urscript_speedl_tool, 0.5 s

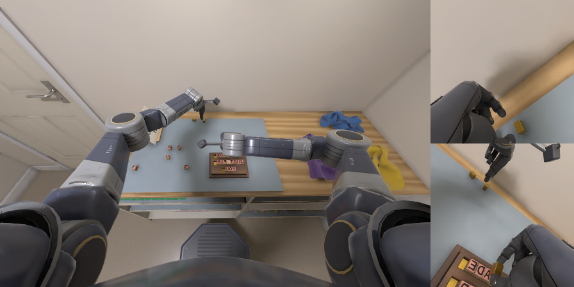R 43 565 364, 0 100 1, 2 -1 100, 7, tips 15 30 124, 16 60 125, 6 44 68, -10 40 60, -21 40 55. L -76 595 627, 0 100 0, -3 0 -100, 16, tips 15 -25 124, 15 -69 126, 6 -43 73, -10 -40 66, -22 -39 59. Base. Head 0 54. Camera 663, 0 82 58, 100 0 0

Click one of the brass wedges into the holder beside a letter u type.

speedl(in_tool([0.016, -0.133, 0.058, 0.00, 0.01, -0.04]), a=5) # right
rq_move(255) # right
set_thumb([0.000, 0.000, 0.000]) # right
set_index([0.000, 0.000, 0.000]) # right
set_middle([0.000, 0.000, -0.007]) # right
set_ring([0.000, 0.002, -0.004]) # right
set_little([-0.001, 0.003, -0.006]) # right
speedl(in_tool([0.000, 0.000, 0.000, 0.00, 0.00, 0.00]), a=5) # left
rq_move(213) # left
set_thumb([0.000, 0.000, 0.000]) # left
set_index([0.000, 0.000, 0.000]) # left
set_middle([0.000, 0.000, 0.000]) # left
set_ring([0.000, 0.000, 0.000]) # left
set_little([0.000, 0.000, 0.000]) # left
set_base([0.000, 0.000, 0.000])
set_head([0.00, 0.00])
